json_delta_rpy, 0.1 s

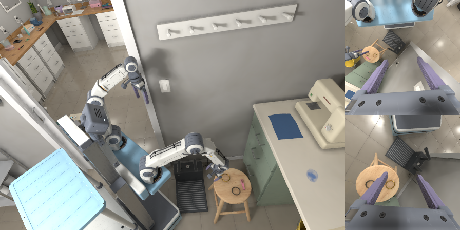R 585 -414 719, -3 32 -95, 24 92 31, 80. L 506 41 1255, 0 0 -100, 0 100 0, 80. Camera 61 -776 2035, 43 54 -73, 68 -72 -13

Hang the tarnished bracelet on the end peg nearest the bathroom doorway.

{"right": {"position": {"x": 10.2, "y": -14.4, "z": -23.9}, "rotation": {"roll": -2.1, "pitch": -1.6, "yaw": -1.0}}}
